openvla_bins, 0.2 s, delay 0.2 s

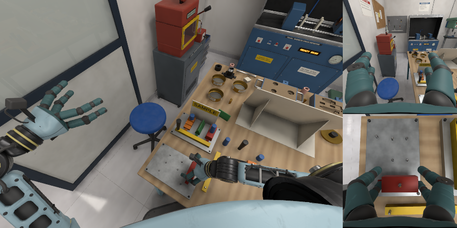R 88 250 660, -44 30 85, 51 -70 50, 72, tips 19 -44 131, 19 44 131, -19 45 131, -19 -45 131. L -249 -46 402, 48 -67 57, 88 41 -26, 112, tips 19 66 131, 19 -66 131, -19 -66 131, -19 66 131. Base. Camera 749, 0 -59 -81

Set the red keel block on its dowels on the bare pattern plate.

128 130 131 128 128 128 165 128 128 128 128 128 128 128 127 128 128 128 128 128 128 128 128 128 128 255 128 128 128 128 128 128 128 128 128 128 128 128 128 128 128
